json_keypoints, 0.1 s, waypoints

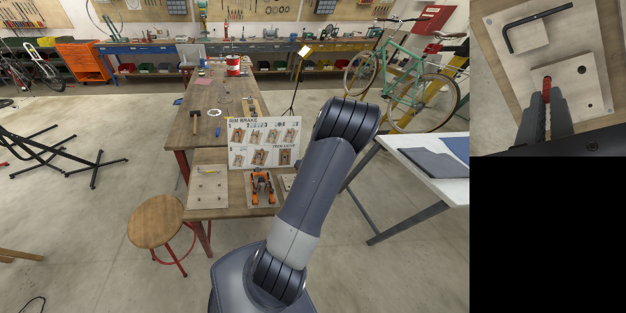R 364 -342 90, 0 1 -100, 26 96 1, 8. Camera 18 127 726, 67 -22 -71, -31 -95 0
{"arm": {"points": [363.8, -342.9, 209.9, 359.8, -355.8, 89.9, 367.3, -328.5, 90.0]}}

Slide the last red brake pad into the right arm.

{"arm": {"points": [366.0, -337.7, 242.8, 362.5, -347.0, 122.7, 367.6, -327.3, 122.8]}}
